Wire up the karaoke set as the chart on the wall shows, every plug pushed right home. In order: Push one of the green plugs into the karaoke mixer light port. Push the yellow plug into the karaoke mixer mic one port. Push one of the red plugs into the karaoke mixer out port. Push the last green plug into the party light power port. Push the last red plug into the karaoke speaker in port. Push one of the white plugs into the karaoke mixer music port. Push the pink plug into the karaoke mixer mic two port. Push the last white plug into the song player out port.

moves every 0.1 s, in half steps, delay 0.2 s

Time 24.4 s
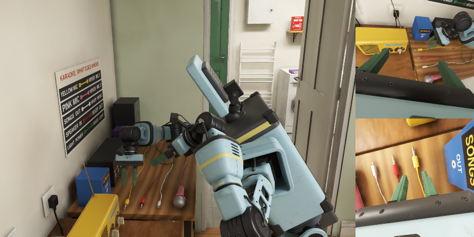C517 R445666543498593463400500505032e492634622 L483606488429559538541491591110e539621409

R490550463
R495556474e501518478
R498548486
R499538494
R500526497
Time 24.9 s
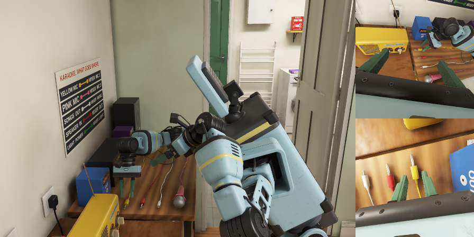C517 R443678536499593464400500504032e492638615 L483606488429559538541491591110e539621409

R498518499
hold
R500504500
R500504500500500500468
hold
hold
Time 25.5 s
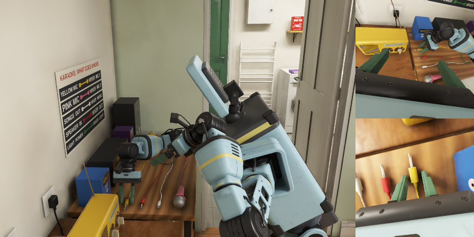C517 R443682535499593463400500504031e492640614 L483605488429559538541491591110e538621409

hold
hold
hold
R500484503
R501466506500502500500
R501456508500514500500
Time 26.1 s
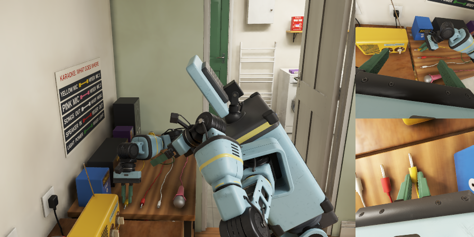C517 R443682535499593463400500504015e492641614 L483606488429559538541491591110e538621409

R502458514500526500500
R502460521500532500500
R502464527501536498500
R503468532500536497500
R504472535498536499500e503486540
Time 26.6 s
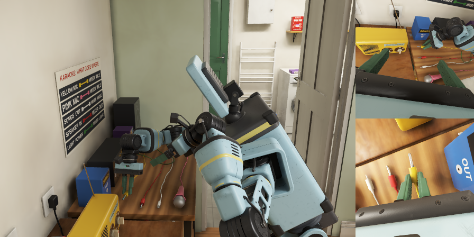C517 R443672538492593464402500521015e492637619 L483606488429559538541491591110e538621409

R504478538500536500500
R503482540501536498500
R503486542501538498500
R502488544500538500500
R502492544500536500500
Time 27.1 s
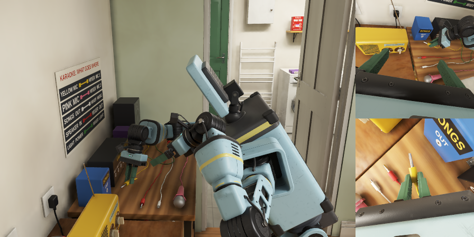C517 R444665548481593469415500553015e493634629 L483606488429559538541491591110e539621409

R502494544500536500500
R502496544501536498500
R502498544500536497500
R501500546498536499500
R498500546500536500500
